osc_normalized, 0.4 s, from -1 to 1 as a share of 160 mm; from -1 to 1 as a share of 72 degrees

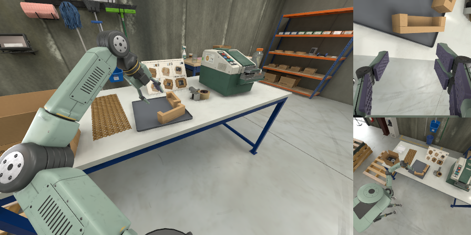R 771 -16 225, 35 -39 -85, 43 -74 52, 72. Base. Head -12 35. Camera 242 -18 456, 80 -17 -57, -21 -98 0

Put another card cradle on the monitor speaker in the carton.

[0.127, -0.052, -0.176, -0.007, -0.256, -0.312, -0.20, 0.000, 0.000, 0.000, 0.000, 0.000]
